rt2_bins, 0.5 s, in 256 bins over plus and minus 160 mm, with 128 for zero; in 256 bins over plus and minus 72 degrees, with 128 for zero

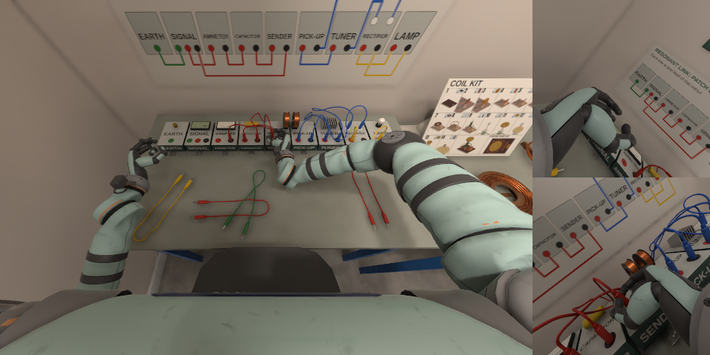R 590 -15 83, 70 71 -10, 71 -70 0, 0, tips 14 30 89, 16 47 91, 5 38 53. L 434 292 199, 76 -65 0, -65 -76 0, 11, tips 15 -23 90, 14 -57 91, 5 -37 62. Base. Head 0 55. Camera 106 1 577, 50 0 -87, 0 -100 0

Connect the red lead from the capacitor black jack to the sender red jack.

0 133 129 128 128 128 128 255 128 128 128 128 128 128 128 128 128 128 128 128 128 128 128 219 128 128 128 128 128 128 128 128 128 128 128 128 128 128
